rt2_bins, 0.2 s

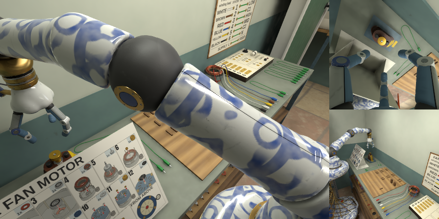R 666 139 252, -1 2 -100, -11 -99 -2, 73, tips 0 -45 146, 39 22 146, -39 22 147. Base. Camera 204 243 632, 44 -62 -65, -81 -58 0

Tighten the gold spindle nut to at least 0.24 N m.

0 126 126 132 128 128 128 122 128 128 128 128 128 128 128 128 128 128 128 128
